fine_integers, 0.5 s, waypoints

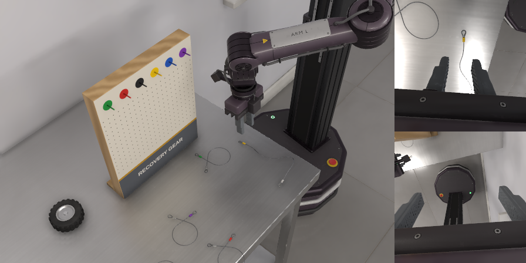R 501 -106 547, 0 0 -100, 0 -100 0, 110. L 495 197 95, -1 8 -100, -99 -14 0, 32. Camera 1099 801 1045, -38 -54 -75, -78 63 -5
50097,-10618,54715,31395,3,-17,11000,49512,19686,9511,-23281,20192,949,3235

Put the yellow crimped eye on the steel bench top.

50138,-10643,54687,31405,5,-2,11000,49444,19692,10520,-23292,20206,1037,3234
